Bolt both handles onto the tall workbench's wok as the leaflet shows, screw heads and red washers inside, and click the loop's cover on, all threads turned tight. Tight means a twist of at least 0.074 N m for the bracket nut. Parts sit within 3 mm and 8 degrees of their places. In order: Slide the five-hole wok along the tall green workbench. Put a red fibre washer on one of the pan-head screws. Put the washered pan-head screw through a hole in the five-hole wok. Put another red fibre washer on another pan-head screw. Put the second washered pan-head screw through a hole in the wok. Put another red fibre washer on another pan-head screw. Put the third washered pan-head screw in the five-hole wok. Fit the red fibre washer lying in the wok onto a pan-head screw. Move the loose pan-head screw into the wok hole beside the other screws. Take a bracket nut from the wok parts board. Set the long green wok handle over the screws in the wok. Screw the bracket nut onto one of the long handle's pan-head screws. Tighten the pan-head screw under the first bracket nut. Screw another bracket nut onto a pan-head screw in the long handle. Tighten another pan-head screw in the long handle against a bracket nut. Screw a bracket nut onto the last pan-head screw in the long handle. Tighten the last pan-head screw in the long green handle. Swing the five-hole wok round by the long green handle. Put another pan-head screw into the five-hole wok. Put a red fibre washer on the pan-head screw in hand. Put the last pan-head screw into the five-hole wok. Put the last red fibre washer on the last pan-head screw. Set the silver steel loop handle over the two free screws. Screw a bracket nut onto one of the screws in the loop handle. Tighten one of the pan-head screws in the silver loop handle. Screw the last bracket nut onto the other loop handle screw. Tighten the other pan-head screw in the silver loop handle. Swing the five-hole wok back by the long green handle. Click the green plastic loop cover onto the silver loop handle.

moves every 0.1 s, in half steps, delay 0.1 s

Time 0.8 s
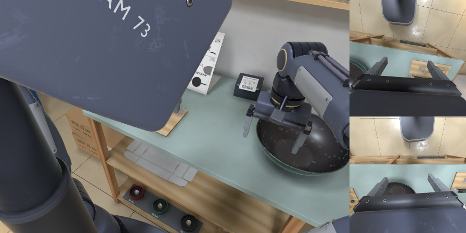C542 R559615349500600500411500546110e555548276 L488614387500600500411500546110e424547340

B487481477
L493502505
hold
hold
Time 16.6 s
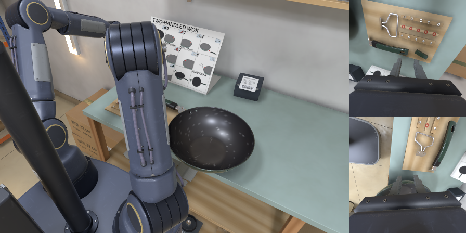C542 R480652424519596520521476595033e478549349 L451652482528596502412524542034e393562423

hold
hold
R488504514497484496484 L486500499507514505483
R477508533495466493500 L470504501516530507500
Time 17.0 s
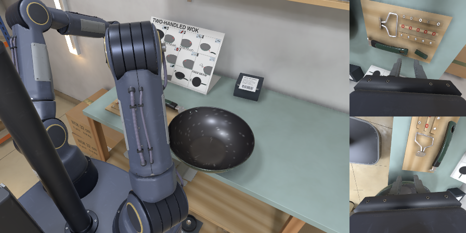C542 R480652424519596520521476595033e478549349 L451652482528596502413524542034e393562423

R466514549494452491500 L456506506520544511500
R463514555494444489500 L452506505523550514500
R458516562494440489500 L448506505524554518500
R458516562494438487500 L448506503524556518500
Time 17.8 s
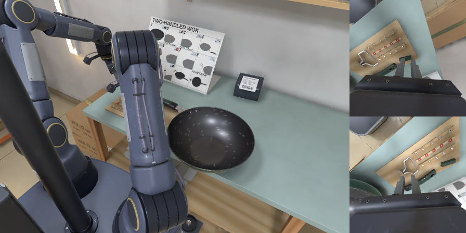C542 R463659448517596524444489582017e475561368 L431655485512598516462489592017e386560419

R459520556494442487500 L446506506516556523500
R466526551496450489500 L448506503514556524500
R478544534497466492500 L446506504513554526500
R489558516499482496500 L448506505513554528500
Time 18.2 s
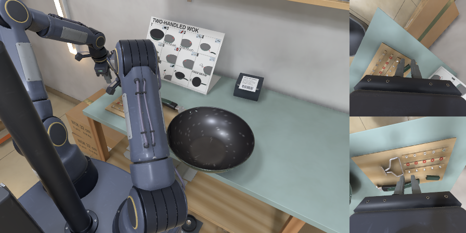C542 R456664459516595526417499555017e473570378 L420657487504597524503476597017e383559416

R495556505 L448506505511554528500
R498540498502498500500 L448504505511552528500
R501522496 L448504503510552531500
L448504503508552531500
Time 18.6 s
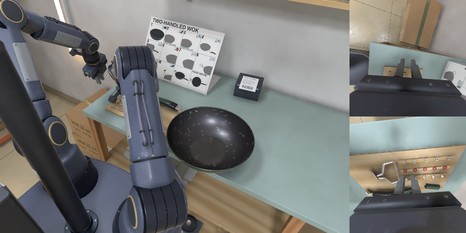C542 R455674461516595527414500551017e471577383 L409659488495595532544473586017e381558414

L446506504506552533500
L446506506506552533500
R500498498 L448504505504550534500
L452504505504546534500
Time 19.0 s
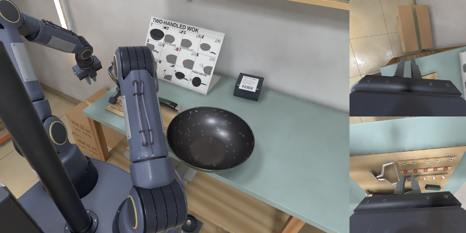C542 R455675461516595527414500551017e471577383 L398660490486591539577485562017e379557412

L462502503503536526500
L472500501502526520500
L486498499500514510500
hold
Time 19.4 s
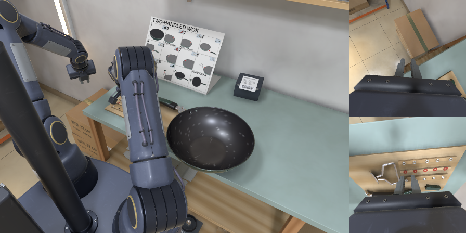C542 R455675461516595527414500551017e471577383 L390661491481588544591499541017e378557411

hold
hold
R508500497 L502498498
R514504498
R514510499
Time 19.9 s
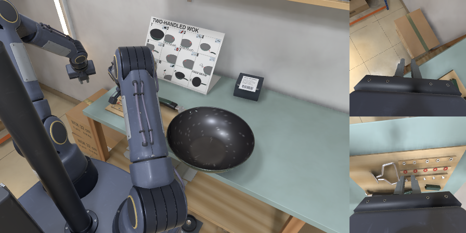C542 R455675461516595527414500551017e471577383 L390661490481588544591500540017e378557411

R506512501
R500512498
R499510494
R501508494
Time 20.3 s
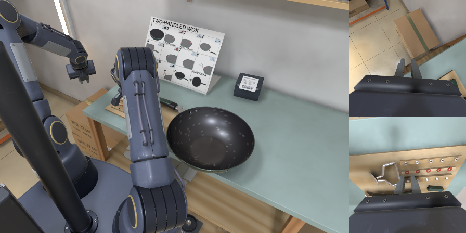C542 R456678461516595527414500551017e471578384 L390661491481588544591500540017e378557411

R503506495
R502504498
R500504500
R500504500
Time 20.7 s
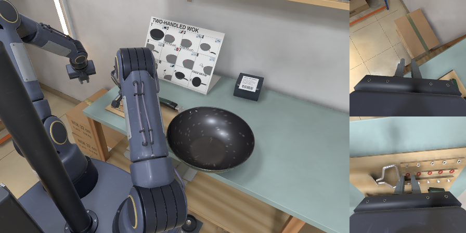C542 R457679460516595527414500551017e471579385 L390661491481588544591500541017e378557411

hold
R501504496500500500497
hold
hold
hold
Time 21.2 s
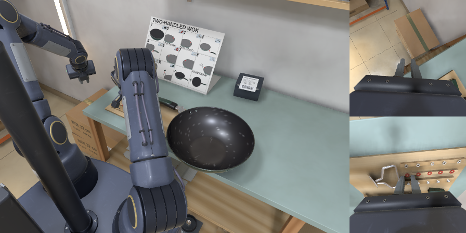C542 R456680461516595527414500551016e471579385 L390661490481588544591500541017e378557411

R500504498500500500497
hold
R500504498500500500497
hold
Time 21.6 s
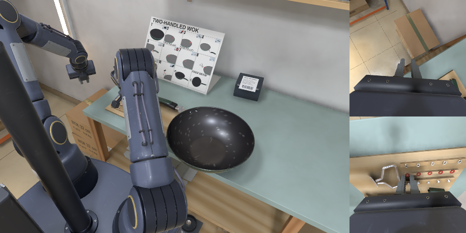C542 R456680461516595527414500551011e471579385 L390661490481588544591500541017e378557411

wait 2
R501496496
R501488496
R500472498
R500460498500502502500
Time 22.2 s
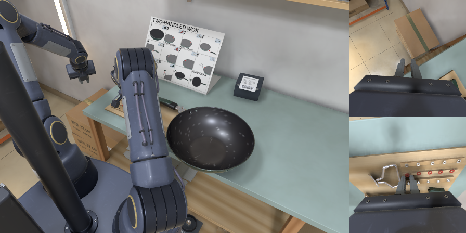C542 R457678461516595527414500551010e471579385 L390661491481588544591500541017e378557411

R503448495501504504500
R510442490502508510500 L505498495
R520448478506518521500 L532498486
R531456470510530533500 L565498476
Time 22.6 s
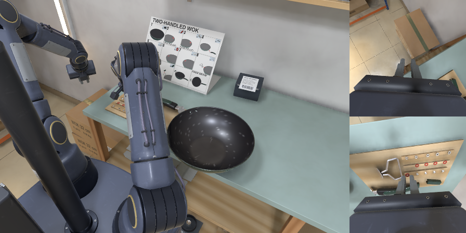C542 R458668460513595527416496555010e474573381 L391661490481588544591500541017e378557411

R536464463509536541500 L596498467
R538466461508538545500 L611498460
R540470460506538546500 L614500457
R540468460504540546500 L618500456e542510529
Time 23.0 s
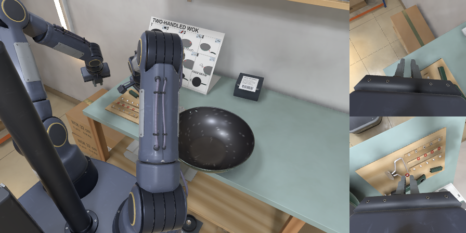C542 R465661453493594532438470572010e488563373 L410661484481588544591500540017e383557413

R540468460500538547500 L617498459e546514530
R538468461498536547500 L615498459e554514531
R540468462496536547500 L614500457e562516529
R540466462494536548500 L616500457e568518528
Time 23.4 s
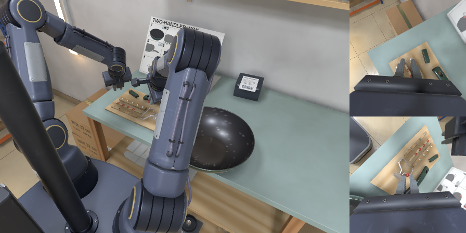C542 R473655445472588537472455585010e506558362 L434661476481588544591500541017e393559419

R540466460491534550500 L611504460e572522526
R540466460491532550500 L599512464e571524524
R540466460489530551500 L568534473e561530526
R539464458485528550500 L538552485
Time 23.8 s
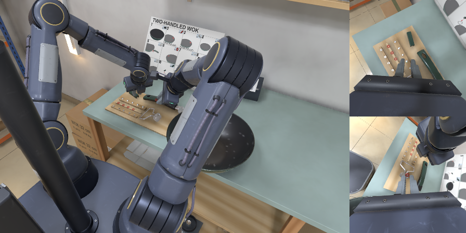C542 R481648438452577542510457590010e523559351 L456663469480588544591500541017e407562424

R540464460483528552500 L513556494
R538464463483526550500 L504544497
R538466461481524550500 L498524498
R536466463480520548500e536514461
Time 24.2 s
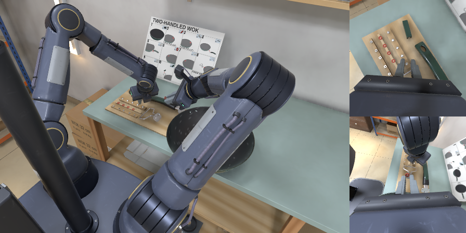C542 R490641430436563544539478589010e534561340 L459673467480588544591500541017e415568428

R531472470483516540500
R520480478489510528500
R508490488495504515500
hold
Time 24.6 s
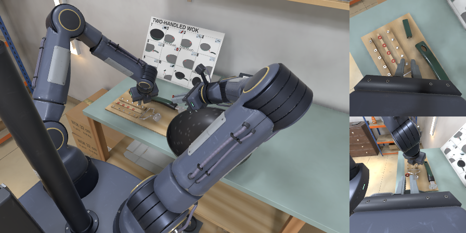C542 R496636425426549545552499586010e539562333 L459674467481588544591500541017e415568429

R500498500500500500500
hold
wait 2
R496500499
L496500501
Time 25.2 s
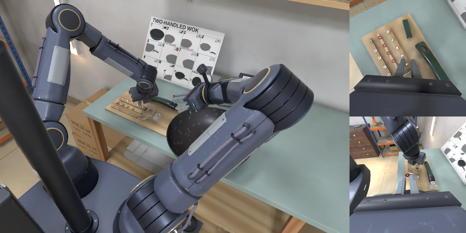C542 R496635425425549545552500586010e539563333 L459674467481588544591500541017e415568429

R496500499
hold
L500498498
hold
L500502498
L500510500
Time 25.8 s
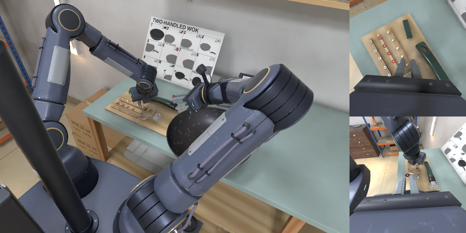C542 R495636425425549545552500586010e539563333 L459674468481588544591500541017e415568429

L500516498502502502500
L497516496
L497512494500500500500
L500508498
